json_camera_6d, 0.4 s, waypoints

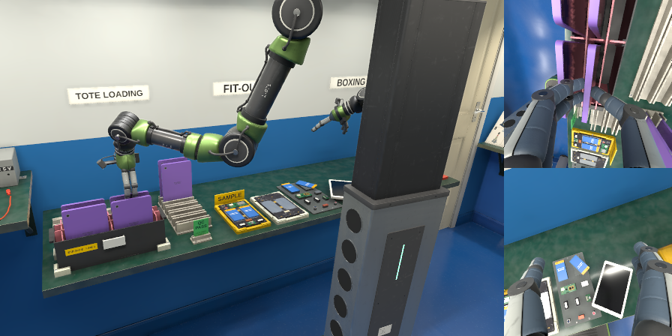R 350 -174 1611, -23 47 85, 96 -1 27, 126, tips 0 -75 146, 12 74 147, -12 74 147. L -398 86 1163, 4 97 23, -47 -18 87, 5, tips 0 11 145, 12 -11 146, -12 -11 147. Base. Camera 1542, 3 -93 -37
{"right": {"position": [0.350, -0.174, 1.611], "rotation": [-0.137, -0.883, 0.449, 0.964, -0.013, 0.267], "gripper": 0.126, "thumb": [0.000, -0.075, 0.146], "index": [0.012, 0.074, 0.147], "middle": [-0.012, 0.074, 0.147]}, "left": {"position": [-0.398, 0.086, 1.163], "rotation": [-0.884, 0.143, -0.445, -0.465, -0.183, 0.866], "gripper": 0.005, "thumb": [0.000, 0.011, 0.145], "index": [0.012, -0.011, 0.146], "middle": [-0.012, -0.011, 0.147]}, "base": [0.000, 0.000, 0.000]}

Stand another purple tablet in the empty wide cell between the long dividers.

{"right": {"position": [0.350, -0.174, 1.611], "rotation": [-0.136, -0.883, 0.449, 0.964, -0.013, 0.267], "gripper": 0.126, "thumb": [0.000, -0.075, 0.146], "index": [0.012, 0.074, 0.147], "middle": [-0.012, 0.074, 0.147]}, "left": {"position": [-0.397, 0.087, 1.164], "rotation": [-0.884, 0.143, -0.445, -0.465, -0.182, 0.866], "gripper": 0.011, "thumb": [0.000, 0.013, 0.145], "index": [0.012, -0.014, 0.146], "middle": [-0.012, -0.014, 0.147]}, "base": [0.000, 0.000, 0.000]}
